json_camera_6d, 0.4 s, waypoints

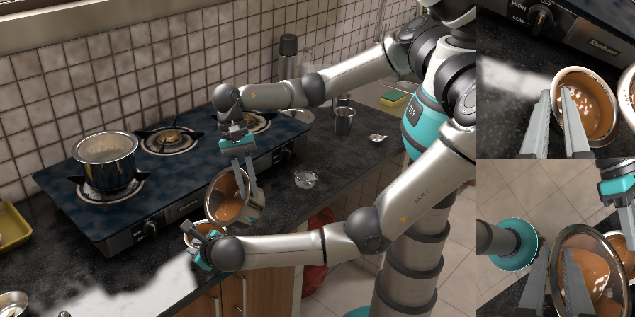R 26 82 1047, 23 97 12, -97 22 8, 16. L -108 215 1074, -40 12 91, 51 -79 33, 13. Camera 804, -2 -84 -54
{"right": {"position": [0.026, 0.082, 1.047], "rotation": [-0.048, 0.134, -0.990, -0.971, 0.225, 0.077], "gripper": 0.016}, "left": {"position": [-0.108, 0.215, 1.074], "rotation": [-0.762, -0.596, -0.254, 0.513, -0.794, 0.326], "gripper": 0.013}}

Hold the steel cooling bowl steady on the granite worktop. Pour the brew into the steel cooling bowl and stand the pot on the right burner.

{"right": {"position": [0.033, 0.077, 1.049], "rotation": [-0.008, 0.084, -0.996, -0.987, 0.162, 0.022], "gripper": 0.000}, "left": {"position": [-0.107, 0.214, 1.074], "rotation": [-0.760, -0.597, -0.256, 0.514, -0.794, 0.325], "gripper": 0.008}}
